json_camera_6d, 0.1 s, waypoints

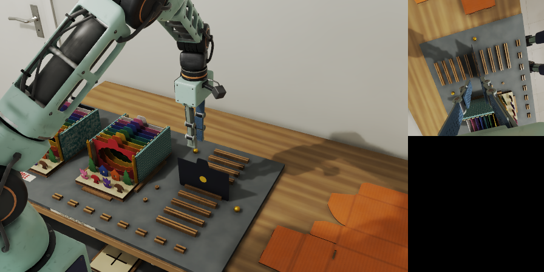R -22 3 1106, 1 82 57, -47 50 -73, 26. Base. Camera 1620, 0 -83 -56
{"arm": {"position": [-0.022, 0.003, 1.106], "rotation": [0.884, 0.261, -0.389, -0.468, 0.505, -0.725], "gripper": 0.026}, "base": [0.000, 0.000, 0.000]}

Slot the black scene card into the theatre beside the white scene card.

{"arm": {"position": [-0.002, 0.035, 1.101], "rotation": [0.884, 0.262, -0.387, -0.467, 0.503, -0.727], "gripper": 0.026}, "base": [0.000, 0.000, 0.000]}
